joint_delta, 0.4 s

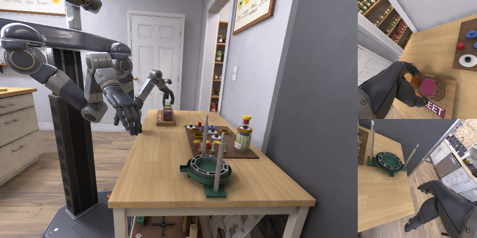R joints -62 47 50 112 -41 -98 -13, 475 -77 209, 0 0 -100, 100 0 0, 96, tips 15 -12 123, 21 106 124, 4 106 125, -13 107 122, -28 104 102. L joints 78 16 -4 126 -6 -105 8, 168 550 160, 0 0 -100, -8 -100 0, 71, tips 15 -4 125, 24 -90 126, 7 -90 125, -10 -40 66, -22 -39 60. Torso joints 593. Base. Camera 927 -436 406, -53 80 -28, 82 56 5

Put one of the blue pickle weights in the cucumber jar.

R500500500499500500500500 L443536470455479502544470t500484500i499519500m500519500r500500500l500500500 B500500500
